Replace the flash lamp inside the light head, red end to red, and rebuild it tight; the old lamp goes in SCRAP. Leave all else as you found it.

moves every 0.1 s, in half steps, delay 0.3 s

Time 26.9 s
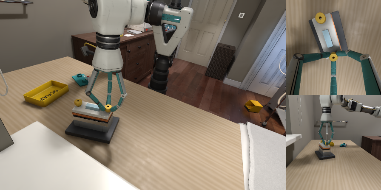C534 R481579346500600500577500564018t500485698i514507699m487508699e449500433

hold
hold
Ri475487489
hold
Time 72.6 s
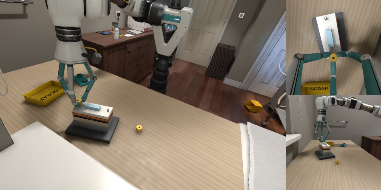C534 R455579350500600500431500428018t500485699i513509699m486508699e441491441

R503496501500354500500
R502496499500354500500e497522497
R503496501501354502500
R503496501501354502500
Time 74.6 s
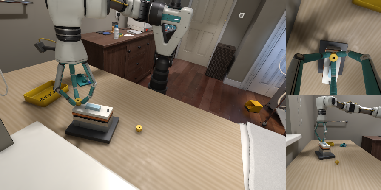C534 R455579350500600500551500586018t500485699i514508699m486508699e437502441

R503496503498506501500t500501500i500500501m501500500
R503496501500516500500t500499500i501500500m499501500
R503496501500530500500t500499500i501501500m499501500
R503498501500556500500t500499499i502501499m499501499
R503496501500588500500t500499500e507494495
R503496501500616500500t500499500m499501500
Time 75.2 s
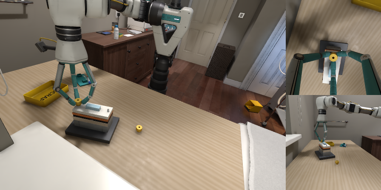C534 R455578350500600499554501584022t500483699i515509700m485509699e437502442

R503496501500630500500e507488497
R503498503500638500500t500499500i501501500
R502498504500640500500t500498501i501501501m499500501e506490498
R503498501500642500500
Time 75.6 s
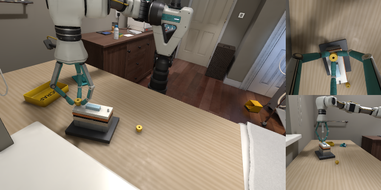C534 R455578350500600499583500556025t500481699i517510699m484510698e438501441

R503498501499642498500m499500500e507486497
R503496501499642498500
R503496501500640500500
R503498503500640500500e508492494
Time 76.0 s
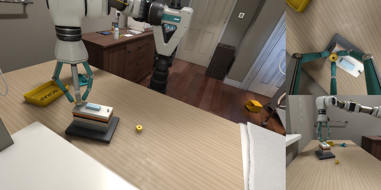C534 R455578350500600500598500483029t500479700i518511699m482511700e438499441

R503498501500640500500
R503496501499642498500e507488497
R503496501499642498500
R503498503500642500500e513482495
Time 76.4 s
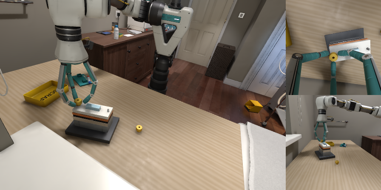C534 R455578350500600500558500418029t500479700i518511700m482511699e439497441

R503498501500642500500
R503496501500642500500
R501496502500642500500e512484497
R503498501499640498500
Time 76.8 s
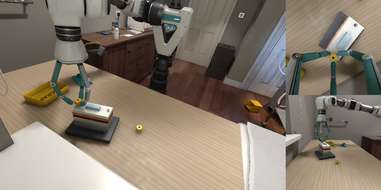C534 R455578350500600500483500401029t500479700i518511700m482511699e440494441

R503496501500640500500
R503496503500640500500e516480496
R503496503500642500500
R503496501498642501500
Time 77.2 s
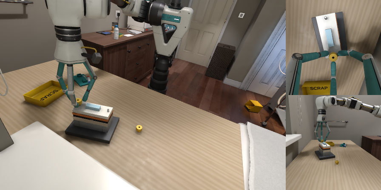C534 R455578350500600500418500442029t500479700i518511700m482511699e442491441

R503498503500642500500
R503498501500628500500t500506500i496497500m504498500
R503498503500606500500e519484494
R503498501500576500500t500506500i496497500
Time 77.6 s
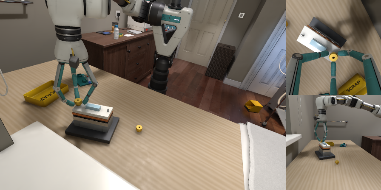C534 R455578350500600500401500517029t500479700i518511700m482511699e444487441

R501496502498550501500t500503499i497499499m501499500
Rt500510496i488495495m509493496
R501498502500506500500t500516494i479491492m518488493
R502496504500484500500t500514495i482492493m517489493
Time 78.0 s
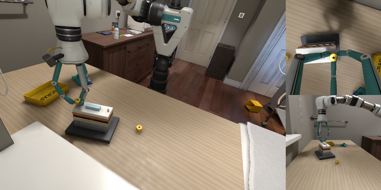C534 R455578350500600500430500571023t500483700i516508700m485510699e446484440

R503496503500460500500t500515495i481492493m518489493
R502496504500430500500i481491493e493516499
R502496504501400502500t500517494i479489492m520489492
R502496504501378502500t500518493i477488490m523488490
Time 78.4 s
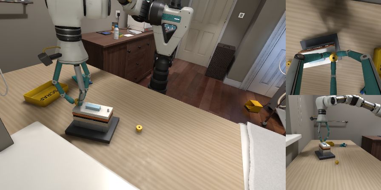C534 R455578350500600499436500577019t500485699i514508699m486508699e446484440

R502496504501366502500t500519493i476487490m524488490e487528499
R502496504500360500500
R501496502500358500500
R501496502500358500500e489526500
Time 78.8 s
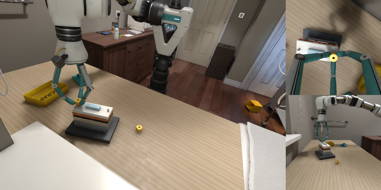C534 R455578350500600500408500539019t500485699i514508699m485508699e445486441

R501496502498358501500t500515495i480489492m520489492
R501496502498358501500t500518494i477488491m522488491
R501496502499358503500t500519493i476487490m524487490e492524497
R500496500501358502500
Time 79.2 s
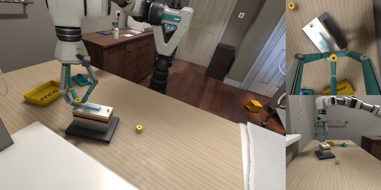C534 R455578350500600500407500464019t500485699i514508699m486508699e442490441

R502496499501360502500t500516494i478488491m521489491
R500496500500360500500t500518494i476487490m524487490e498522494
R502496499500358500500
R502496499498358501500t500518493
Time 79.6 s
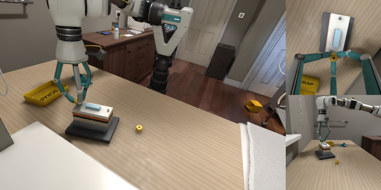C534 R455578350500600499460499408019t500485699i514508699m486508699e440493442

R502496499499358503500e497520497
R502496499499358503500
R504496498501358502500e501516497
R504496500500358500500
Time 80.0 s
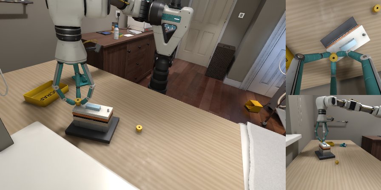C534 R455578350500600500536500407019t500485699i514508699m486508699e439496442

R504496500500360500500e500516496
R504496500500360500500
R504496500499358503500t500515496i479489492m520489492e500514496
R504496500499358503500t500512497i483491494m517491494
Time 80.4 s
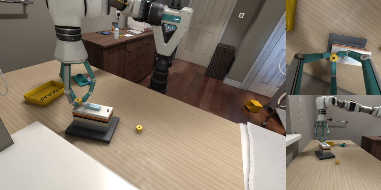C534 R455578350500600500591500459019t500485699i514508699m486509699e438499442

R505496502499358503500t500514495i481490492m519490492e500512496
R505496502501374502500t500513496i483491494m517492494
R503496503500400500500
R503494503500434500500i482490493m518491493
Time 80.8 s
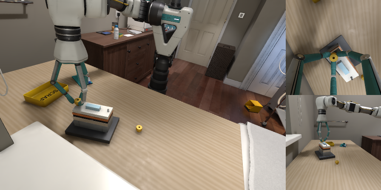C534 R455578350500600499594500535019t500485699i514508699m486508699e438501442

R503490503500464500500t500515495i479489492m520489492
Rt500513496i482492493m516490493
hold
R503494501
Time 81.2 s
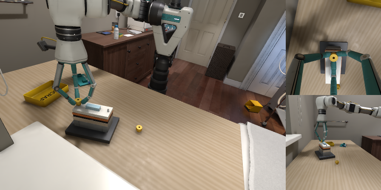C534 R455578350500600499557501582019t500485699i515508699m486509699e437502442

hold
hold
hold
hold
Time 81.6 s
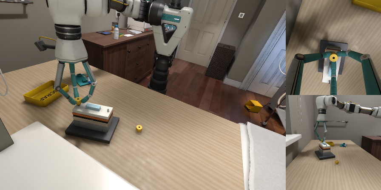C534 R455577350500600499551500586019t500485699i515508699m486509699e437502441

hold
hold
R503496503
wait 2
R503486503
R500478504t500512496i481493493
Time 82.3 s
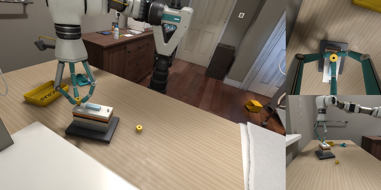C534 R455577350500600500551500586019t500485699i515508699m486509699e437502441

R489470509500498500500
R470470517500496500500
R441496529500492500500e470500528
R417526540500488500500e457512542
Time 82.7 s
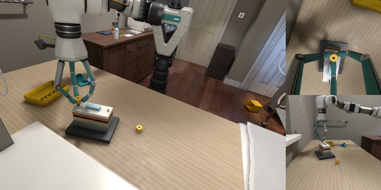C534 R455576350500600500551500586019t500485699i514508699m486509699e437502442

R403560548500482500500
R402584546500480500500
R415598540500480500500i482491493m518490493
R432604533500480500500
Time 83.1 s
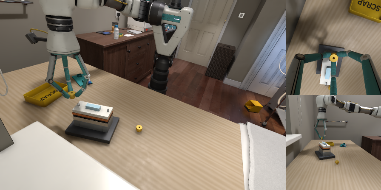C534 R447575354500600499548500588019t500486699i514509699m486509699e433501446

R454596524499484503500e482550514
R474580515e492538506
R491556508499494503500
R500536504
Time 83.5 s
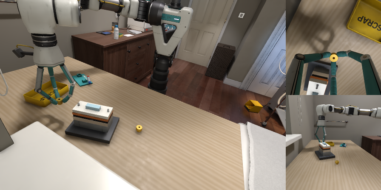C534 R432590360501600500538500592019t500486699i514509699m486509699e425509452

R502520504
hold
hold
hold
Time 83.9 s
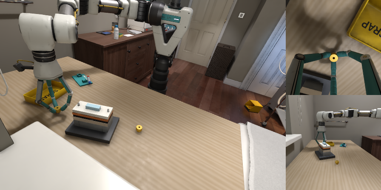C534 R428601361500600499534501594019t500486699i514509699m486509699e424514454

hold
Rt500506498i491495497m509495497
Rt500499500i500500501m500500501
Ri501501500m499500500
Rt500499500i501501500m499501500
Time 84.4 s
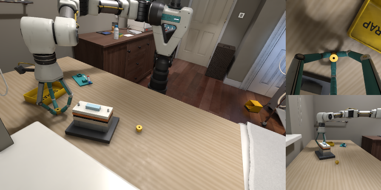C534 R428603361500600499534501594019t500485699i514509699m486509699e424514454

Rt500498500i501501499m499501499
Rt500497500i502501500m498501500
Rt500497500i503502500m497501500
R503498501t500497500i502501500m498501500
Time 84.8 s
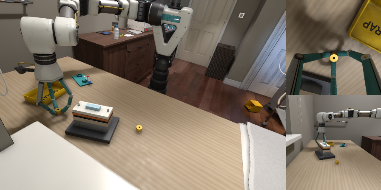C534 R428602361500600499534501594024t500483699i516510700m484510699e424514454

Rt500497500m499500500
hold
R503492501i501500500
R503482501
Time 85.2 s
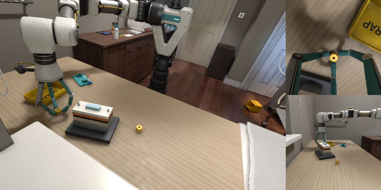C534 R428602361500600499534501594030t500479699i519511700m481511699e424514454

R503464501t500494500i505503500m495503500
R503442503t500489500i510506500m490506500
R509416501500498500500t500485500i513508500m486508500
R519392499500496500500t500484500i515508500m485508500e507456495
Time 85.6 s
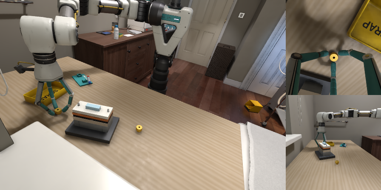C534 R428601361500600499534501594032t500478699i520511700m481511699e424514454

R535380492500492500500t500483500i515508500m485508500e515446489
R557382487502490499500t500483500i515509500m485509500e526444478
R580396479502488499500t500486500i512507500m488507500
R603420472500486500500
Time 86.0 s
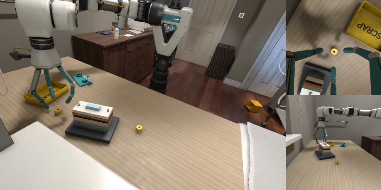C534 R430588361500600499533501595070t500458699i536521700m464521699e424509454

R619448467500486500500
R629474465500486500500e552488448
R624494465500486500500e554494447
R614508467500486500500
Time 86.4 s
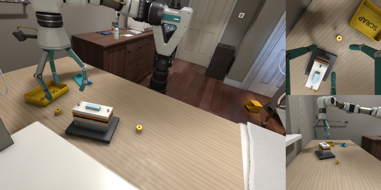C534 R442573358500600499526501597102t500442699i550529700m450529699e428501451

R593514474500488500500
R568514482500490500500
R544508490
hold
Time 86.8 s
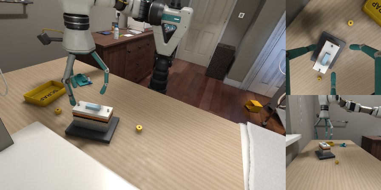C534 R461572352500600499518501598103t500442699i550529700m450529699e436499443

hold
hold
hold
R503508501
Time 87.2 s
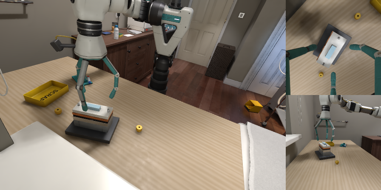C534 R468574350500600499515501599103t500442699i550529700m450529699e440500439

R502520499
R502544499502500499500
R502562499e503532492
R503572501e500536496
R503572501e499534498
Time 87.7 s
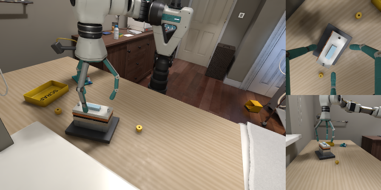C534 R468576350500600499515501599103t500442699i550529700m450529699e440501439

R503556501
R503540501t500503500i498499500m503499500
R503522501t500505500i496498500m504497500
R503510501t500505500m504497500
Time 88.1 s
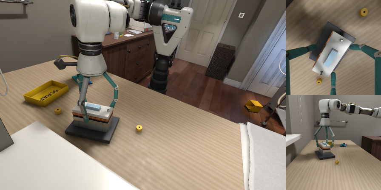C534 R468587350500600500515500599103t500442699i550529700m450529699e441506438

R503504503t500505500i496498500m504497500
Rt500505500i496498500m505498500
Rt500505500i496497500m505498500
Rt500505500i496497500m504497500
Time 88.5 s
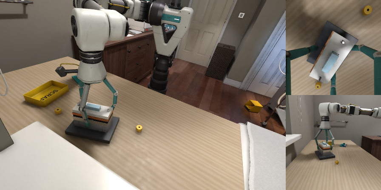C534 R468591350500600500515500599094t500447699i546527700m454526699e441509438

Rt500505500i496497500m500499500
Rt500505500i496497500m499500500
Rt500505500i496497500
Rt500505500i496497500
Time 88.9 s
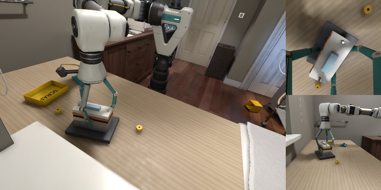C534 R468592350500600500515500599084t500453699i543525700m458525699e440509438

Rt500499500
Rt500501500i499498500m502498500
Rt500511498i488491498m513492498
Rt500521496i476485495m524485496
Rt500526494i469480492m529482493
Rt500526494i478480494m520482495
Ri488480496m511481497
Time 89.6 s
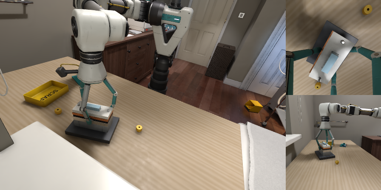C534 R468592350500600500515500599074t500458699i537524699m463524699e440509438

Rt500524495i492479496m507480497
Ri493477496m507479497
Rt500525495i493477496m506478497
Ri494477496m506479497
R502496499i495477496m505479497
R503496501m504479497
R502496506i496477497m503478497
R503496507i497476497m502478497
hold
R502494504i499477497m501479497
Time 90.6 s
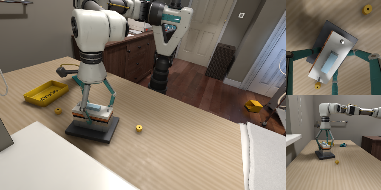C534 R468592351500600500515500599062t500457699i526522698m473522698e440509438

R503490503
R503482501
R503474501
R503462501
